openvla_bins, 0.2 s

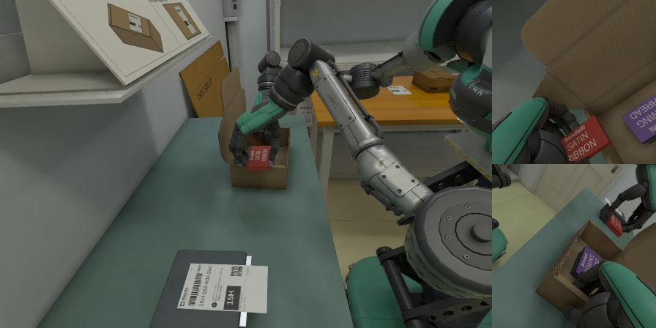R 80 -84 808, 4 86 51, -12 51 -85, 4, tips 16 40 122, 23 59 125, 4 59 124, -13 58 121, -27 58 109. L 26 -19 576, 8 84 53, 99 1 -17, 40, tips 15 -17 124, 21 -72 125, 4 -72 125, -12 -72 122, -27 -86 110. Base. Camera 1201, -7 -84 -54

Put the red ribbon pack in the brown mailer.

128 128 128 128 128 128 0 128 128 128 128 127 128 128 128 128 128 128 128 128 128 128 133 113 159 128 128 128 67 128 128 128 128 128 128 128 128 128 128 128 128 128 128 128 128 128 128
